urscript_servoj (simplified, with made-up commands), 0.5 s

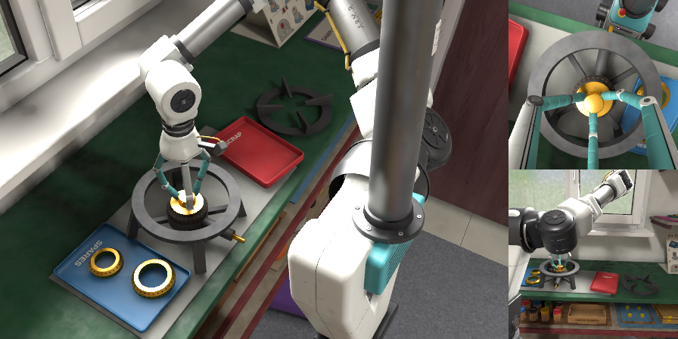R joints -49 147 48 114 -71 61 167, 453 -94 106, 0 0 -100, 19 98 0, 30, tips 0 -21 198, 19 11 199, -19 11 199. Torso joints 246. Base. Camera -58 434 966, 37 -58 -73, -83 -56 2
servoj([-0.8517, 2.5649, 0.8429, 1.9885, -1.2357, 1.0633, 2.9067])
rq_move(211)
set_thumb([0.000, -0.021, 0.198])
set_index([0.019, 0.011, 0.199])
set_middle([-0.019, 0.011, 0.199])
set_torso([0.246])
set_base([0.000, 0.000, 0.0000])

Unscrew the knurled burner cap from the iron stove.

servoj([-0.8468, 2.5414, 0.8303, 1.9909, -1.2418, 1.0643, 2.8867])
rq_move(233)
set_thumb([0.000, 0.004, 0.189])
set_index([-0.015, -0.008, 0.184])
set_middle([0.016, -0.009, 0.183])
